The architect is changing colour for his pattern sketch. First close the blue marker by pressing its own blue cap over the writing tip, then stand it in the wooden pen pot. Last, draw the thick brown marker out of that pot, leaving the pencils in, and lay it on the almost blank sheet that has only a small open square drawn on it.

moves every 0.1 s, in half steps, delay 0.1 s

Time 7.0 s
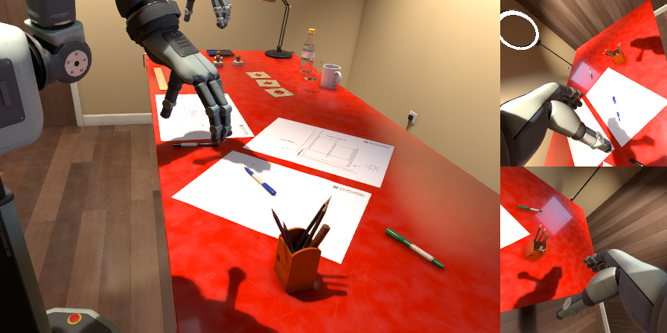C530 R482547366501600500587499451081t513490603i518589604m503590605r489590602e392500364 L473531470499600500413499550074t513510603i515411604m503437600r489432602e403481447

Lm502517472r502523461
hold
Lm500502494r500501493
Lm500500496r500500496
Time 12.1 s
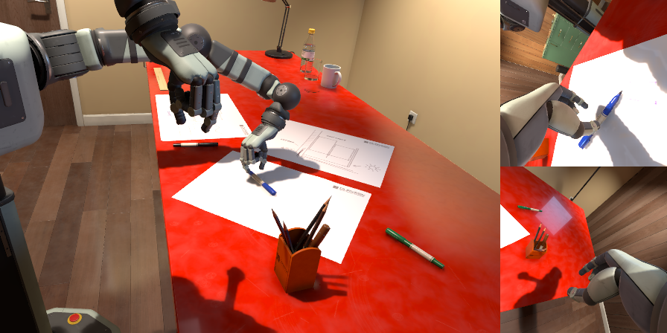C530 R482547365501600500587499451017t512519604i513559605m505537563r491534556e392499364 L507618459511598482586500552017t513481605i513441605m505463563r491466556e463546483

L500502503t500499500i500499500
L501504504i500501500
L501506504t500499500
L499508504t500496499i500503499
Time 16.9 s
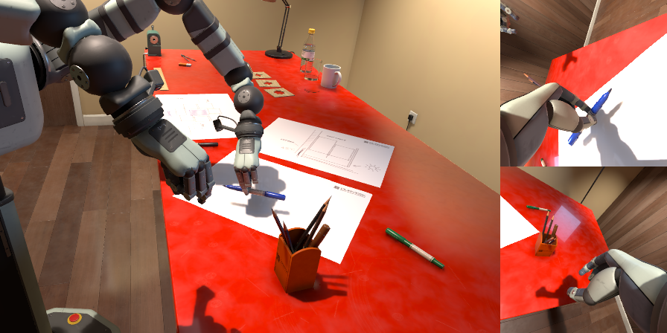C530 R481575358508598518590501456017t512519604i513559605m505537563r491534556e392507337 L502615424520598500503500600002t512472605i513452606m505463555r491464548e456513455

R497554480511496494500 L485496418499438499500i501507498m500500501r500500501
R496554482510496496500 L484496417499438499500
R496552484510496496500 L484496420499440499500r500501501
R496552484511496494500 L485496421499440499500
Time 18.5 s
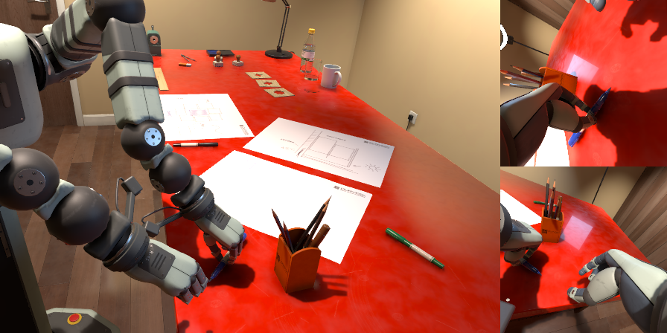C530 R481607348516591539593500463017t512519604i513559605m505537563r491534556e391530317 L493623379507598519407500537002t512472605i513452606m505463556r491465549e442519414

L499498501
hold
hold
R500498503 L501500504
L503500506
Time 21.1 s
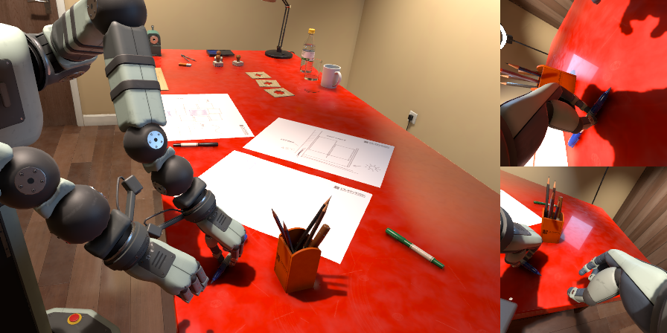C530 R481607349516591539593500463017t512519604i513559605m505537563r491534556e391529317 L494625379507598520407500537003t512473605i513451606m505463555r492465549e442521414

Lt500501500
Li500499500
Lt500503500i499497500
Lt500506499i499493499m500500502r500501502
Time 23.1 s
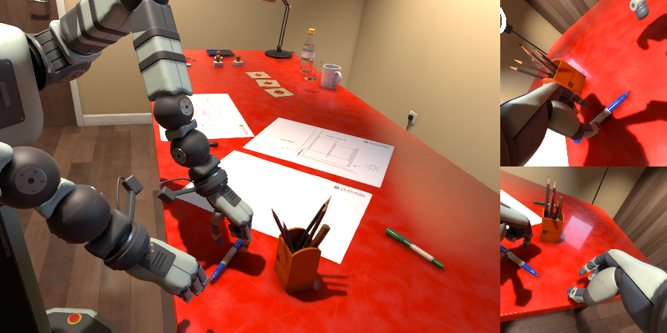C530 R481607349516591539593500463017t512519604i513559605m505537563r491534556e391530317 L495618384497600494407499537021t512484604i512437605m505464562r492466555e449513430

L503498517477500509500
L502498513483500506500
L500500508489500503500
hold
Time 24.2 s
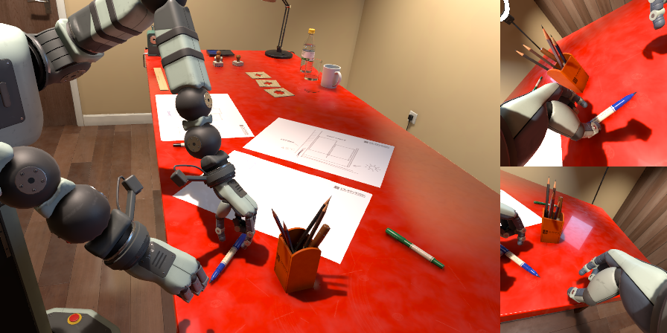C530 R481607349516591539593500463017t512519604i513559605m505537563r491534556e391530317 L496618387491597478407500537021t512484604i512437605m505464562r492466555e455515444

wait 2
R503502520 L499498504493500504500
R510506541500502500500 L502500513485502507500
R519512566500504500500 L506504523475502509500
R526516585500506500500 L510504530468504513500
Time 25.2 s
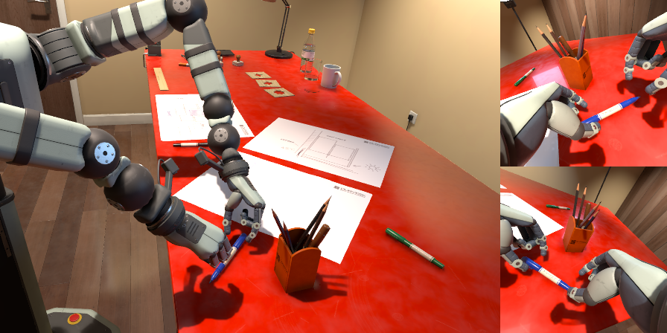C530 R491614375517591538591500459017t512519604i513559605m505537563r491534556e406535335 L499619394474578443409499541021t512484604i512437605m505464562r492466555e463529469

R509532531 L502502513479502507500
R506524520 L501500507486502506500
R503512511
L496498501497500500500
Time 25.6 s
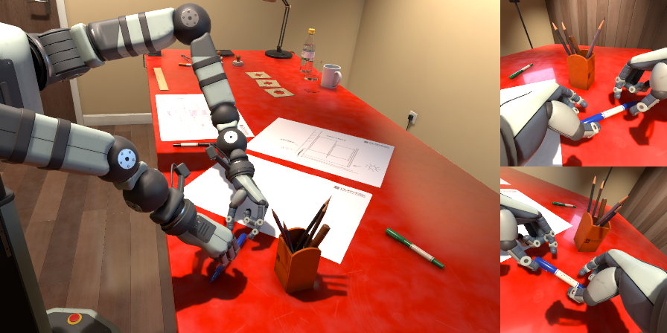C530 R493619380517591538591500458017t512519604i513559605m505537563r491534556e409539340 L500619396470570435409500542021t512484604i512437605m505464562r492466555e463534474

hold
hold
L499498499
hold
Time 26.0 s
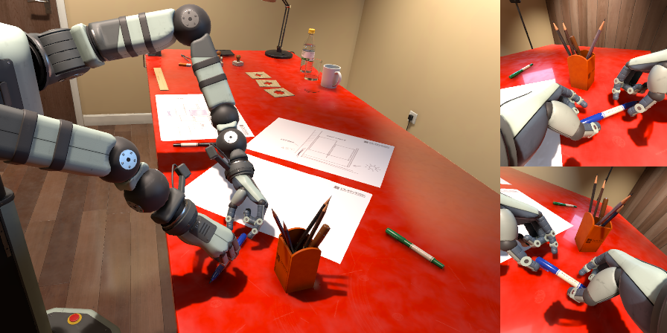C530 R493619380517591538591500459017t512519604i513559605m505537563r491534556e409540341 L500619396470569434409500542021t512484604i512437605m505464562r492466555e463535475

R497498497
R496498496
hold
hold
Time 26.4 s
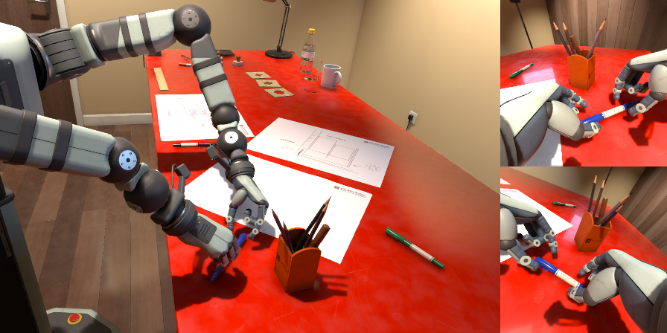C530 R493619380517591538591500458017t512519604i513559605m505537563r491534556e409539340 L500619396470569434409500542021t512484604i512437605m505464562r492466555e463535475

hold
R497500500t500503500i500499500
R500504500t501510498i501492498m500500498r500500499
R503506500t500503500i500499500m500500499r500499500
R506506500t500499500i500502500r500499500
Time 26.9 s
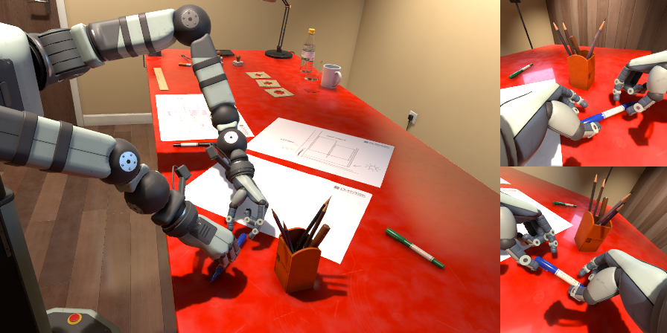C530 R493620380517591538591500459008t513525604i513555604m505537562r491534555e410540341 L500619396470569434409500542021t512484604i512437605m505464562r492466555e463535475

R503506500t500498501i500503501m500500501r500500501
R499508499t500506499i500495499m500500499r500501499
R497510497t500499500i500500501m500500501r500501500
R496510499t500504499i500497499
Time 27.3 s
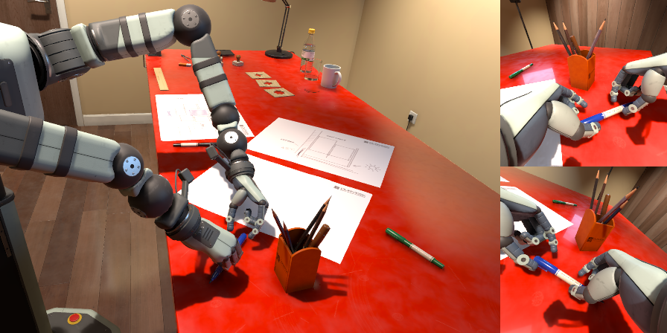C530 R494622380517591538591500459009t513525604i513556605m505537562r491534555e410542341 L500619396470569434409500542021t512484604i512437605m505464562r492466555e463535475

R497510500t500496501i500502501m500500501
R497510500
R497510500
R497510500
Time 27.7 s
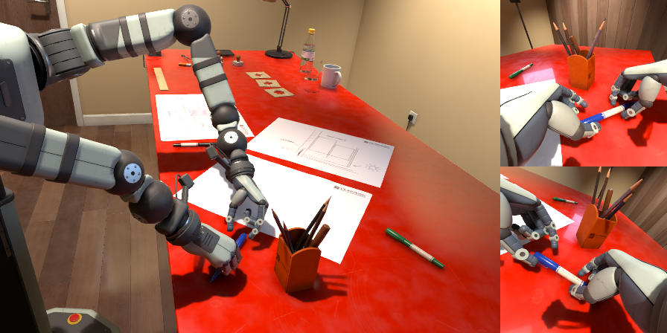C530 R495624380518591538591500458012t513522605i513557605m505537562r491534555e411544342 L500619396470569434409500542021t512484604i512437605m505464562r492466555e463535475

R494498500
Ri499500500
hold
hold
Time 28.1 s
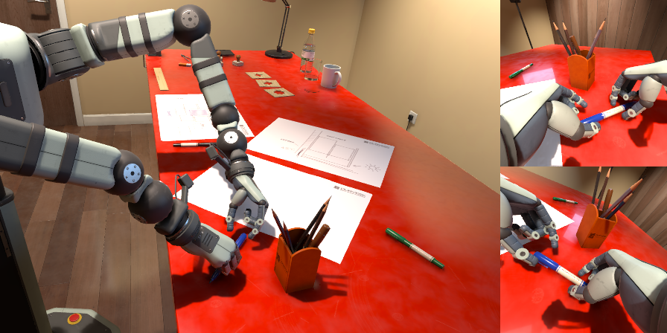C530 R494624380517591538591500459013t513522605i513557605m505537562r491534555e411543342 L500619396470569434409500542021t512484604i512437605m505464562r492466555e463535475

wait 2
Rt499504500i500496500
Rt500506500i501494500
Rt500506500
R497500500t500506500i501494500
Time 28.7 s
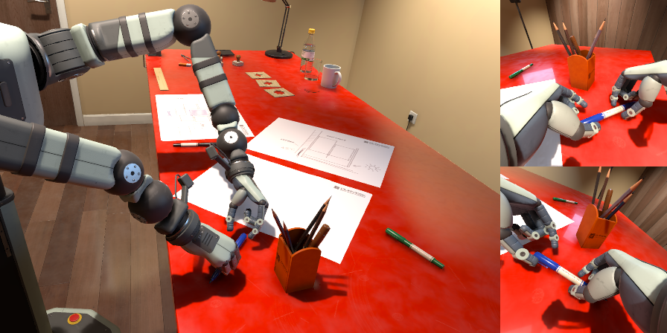C530 R494624380517591538591500459007t513525605i513553606m505537562r491534555e411543342 L500619396470569434409500542021t512484604i512437605m505464562r492466555e463535475

Rt499506500i500494500
Rt499506500i500494500
Rt499503499i500497499
R499500499t500507497i501493497m500500499r500500499
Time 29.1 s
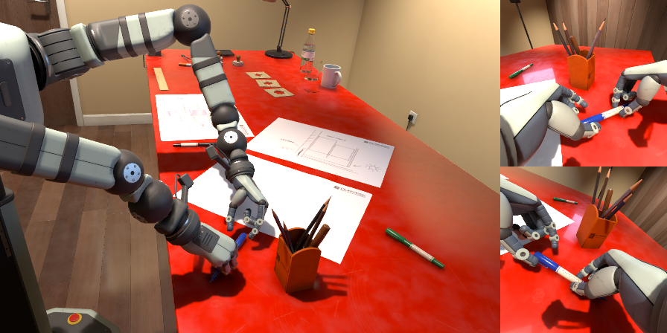C530 R494624380517591538591500458002t513528606i513550607m505537562r491534555e411543342 L500619396470569434409500542021t512484604i512437605m505464562r492466555e463535475

Rt501512495i502489495m500500497r500500497
Rt500510497i501492497
Rt500506498i501495498m500500497
Rm500500497r500500498
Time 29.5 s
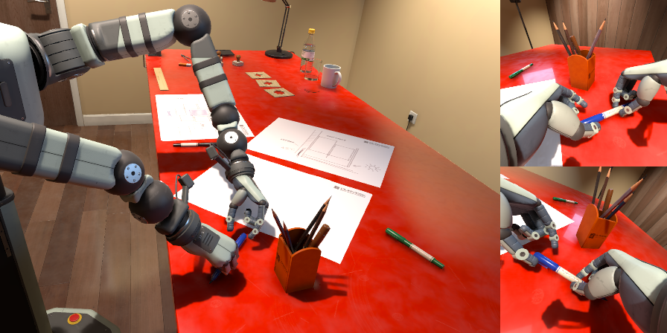C530 R494624380517591538591500459001t513529605i513549605m505537560r491534553e411544342 L500619396470569434409500542021t512484604i512437605m505464562r492466555e463535475

Rr500500498
Rm500500497r500500498
hold
L497500500
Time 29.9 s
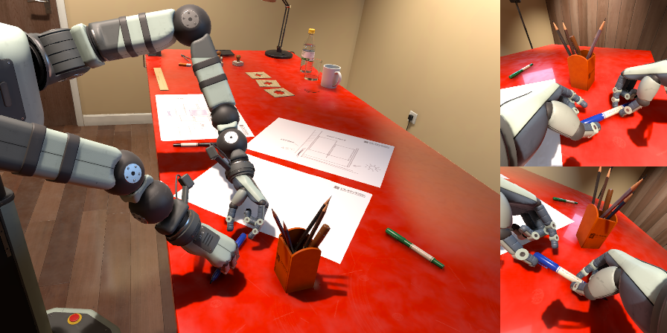C530 R494624380517591538591500459002t513529604i513549605m506537557r491534551e411544342 L500619396470569434409500542021t512484604i512437605m505464562r492466555e463535475

L499504499i500501500
L500508497
L500508497
L500508497
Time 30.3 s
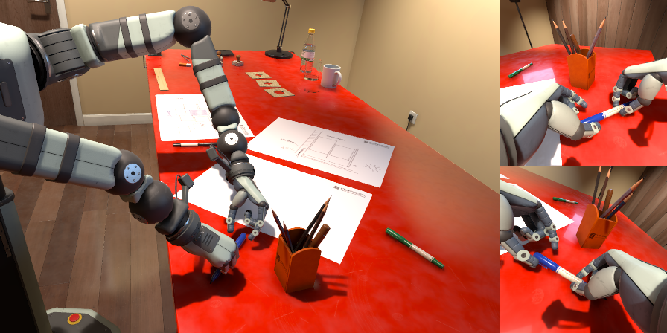C530 R494624380517591538591500459002t513529604i513549605m506537556r491534550e411544342 L501621396470569434409500542020t512484604i513438605m505464562r492466555e464536474

L500508497
L499510499t500495500i500504500m500500499
L497510500t500499500i500501500m499500500
L497510500t500498500i500502500
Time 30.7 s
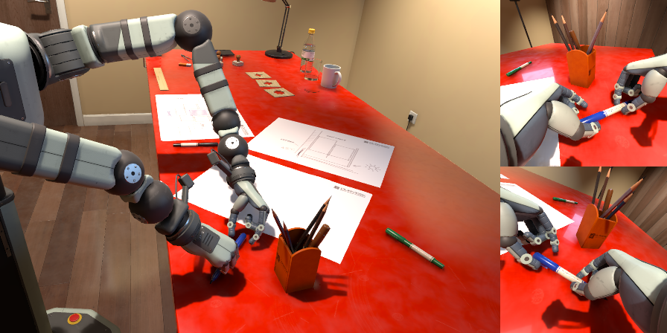C530 R494624380517591538591500459002t513529604i513549605m506537556r491534550e411544342 L501623396470569434409500542019t513483604i513439605m505464562r492466555e464538473

L499508499t500501500i500499500m500500501
L497508497
L496510499
L497498500
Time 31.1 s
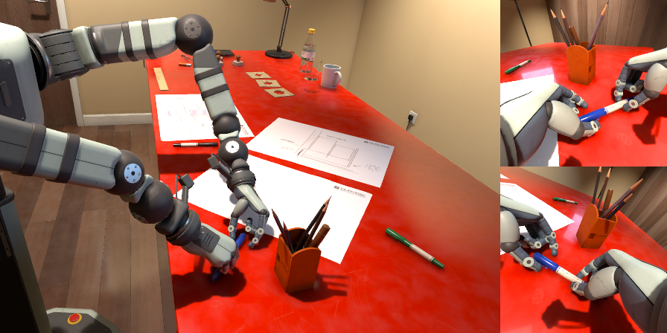C530 R494624380517591538591500459002t513529604i513549605m506537556r491534550e411544342 L501625396470569434409501542018t514482604i513439605m505464563r492466555e465540472

hold
hold
hold
hold
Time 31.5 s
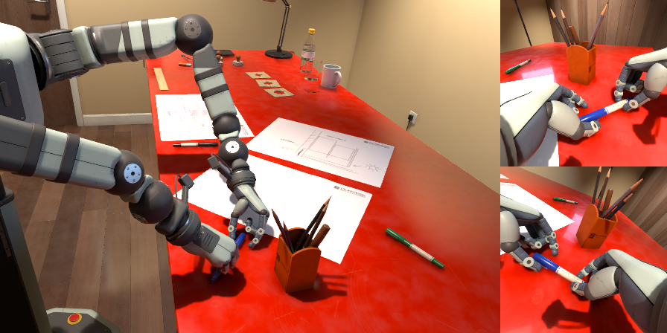C530 R494624380517591538591500459002t513529604i513549605m506537556r491534550e411544342 L501625396470569434409500542018t513482604i513439605m505464563r492466555e465539472

Lt499500500
Lt499499500i500501500
L494498500t499496500i500504500
hold
Lt500496500i500505500
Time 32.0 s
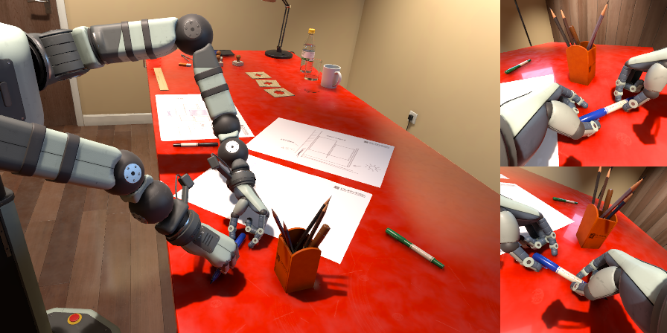C530 R494624380517591538591500459002t513529604i513549605m506537556r491534550e411544342 L501625396470569434409500542015t513480604i513441605m505464563r492466555e465539473

L499498499t500496500i500505500
Lt499496500i500505500
Lt499496500i500505500
Lt499496500i500505500
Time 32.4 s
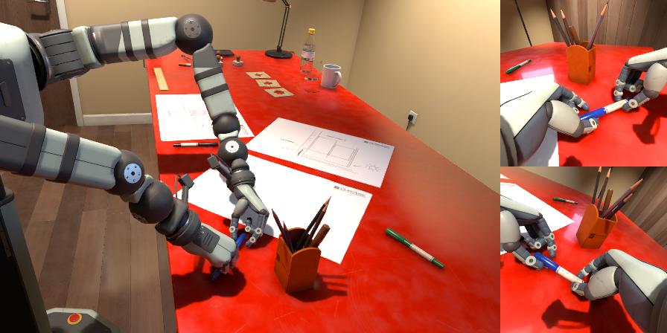C530 R494624380517591538591500459002t513529604i513549605m506537556r491534550e411544342 L501625396470569434409500542009t513476604i513446605m505464563r492466555e465539472

Lt499496500i500505500
Lt500496500i501505500
Lt499500500i500503500
Lt500495498i501505498m500500499
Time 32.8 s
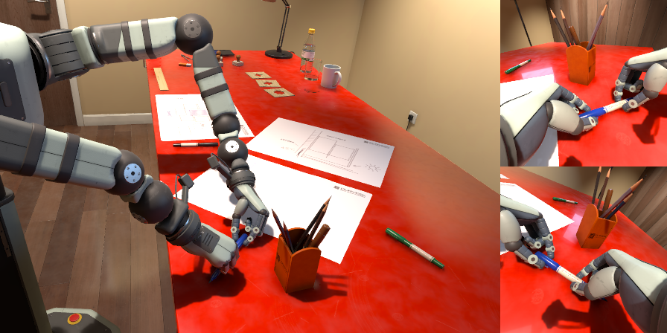C530 R494624380517591538591500458002t513529604i513549605m506537556r491534550e411544342 L501625396470569434409500542004t513474605i513450606m505464563r492466555e465539472

Lt500491497i501509497m500500497r500500498
Li501507497
Lt500495499i501504499m500500497r500500497
Lm500500497
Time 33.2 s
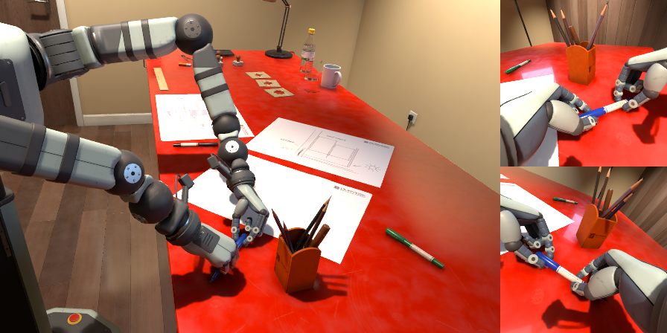C530 R494624380517591538591500458002t513529604i513549605m506537556r491534550e411544342 L501625396470569434409500542004t513473604i513451605m505464559r492466553e465539472

Lr500500498
Lm500500498r500499498
hold
Rt502507498i501494498r500501499 Lt500494498i500506498m500500498
Rt502508498i501493498 Lt501492498r500499498
Rm500501499r500501498 L497496500t501491498i501508498m500500498
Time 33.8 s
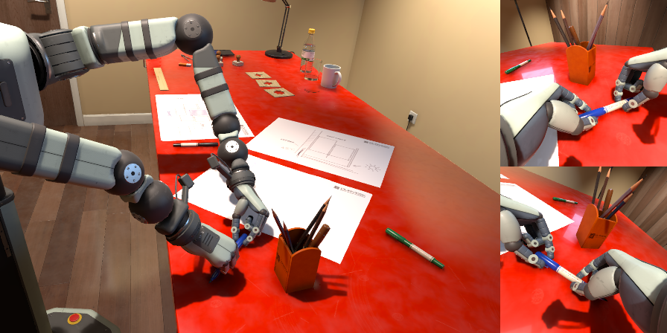C530 R494624380517591538591500459002t514529605i513549605m506537556r491535550e411544342 L501625396470569434409500542003t513473604i513451605m505463556r492465550e465539472

Rt501508498m500501498 Lm500499498
Ri501492498 L499496501i501508497r500500499
L497498503
L499498504
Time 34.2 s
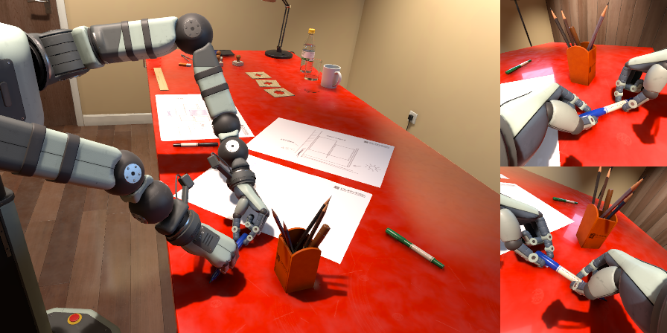C530 R494624380517591538591500459002t514529605i513549606m506538554r491535548e411544342 L501624396470569434409500542003t513473605i513451606m505462554r492465549e465539473

L499498504
L499498504
L499498504
L500498506
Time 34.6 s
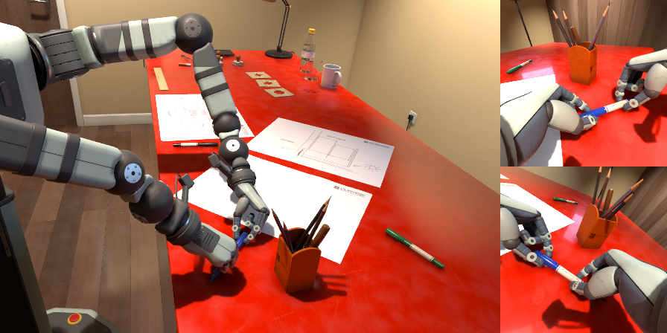C530 R494624380517591538591500459002t514529605i513549606m506538554r491535548e411544342 L501624397470569434409500542004t514473605i513451605m505462554r492465548e465539473

Rt499509497i501492497m500500499r500501499 L501498507t500490497i502509497m500500499r500499499
Rt499511496i502490496 L501498507t500488496i502511496
Rt499513496i502488496 L503498511t500486495i502513495
Rt499514495i502487495 L503498517t500485495i502514495m500500499
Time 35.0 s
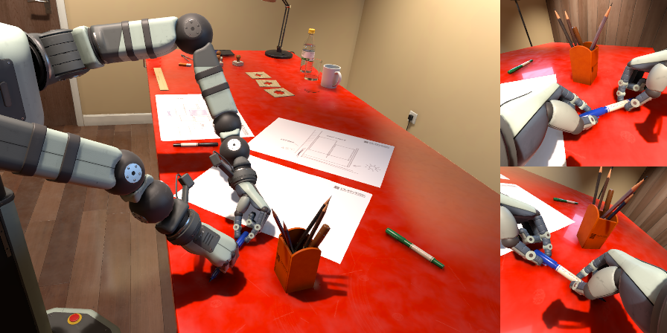C530 R494624380517591538591500458001t514529604i514549605m506538553r491536547e411544342 L502624399470569434409500542003t513472604i513451605m505462554r492464547e464539474

Rt500509497i501492497r500500499 L506498523t500491497i501510497r500500499
R497496500499498499500t500507498 L509496525501500499500t500493498i501508498
R497490500493494496500 L504488516504504493500t501493498i501508497
R494482500486486492500r500500501 L499478501508510486500r500500501
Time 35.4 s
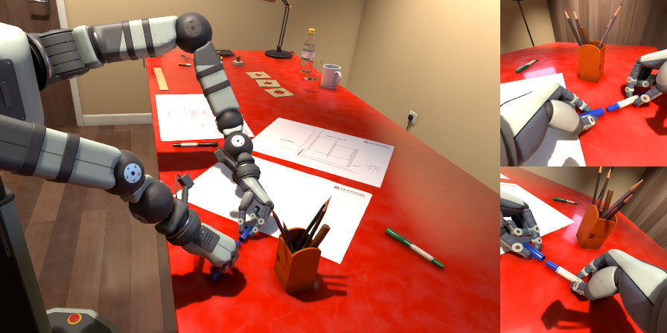C530 R495624380518591536592498460002t513529605i513549605m506538553r491536547e411543342 L504624403471571436410502543002t513472604i513452606m506462553r492464547e464538477

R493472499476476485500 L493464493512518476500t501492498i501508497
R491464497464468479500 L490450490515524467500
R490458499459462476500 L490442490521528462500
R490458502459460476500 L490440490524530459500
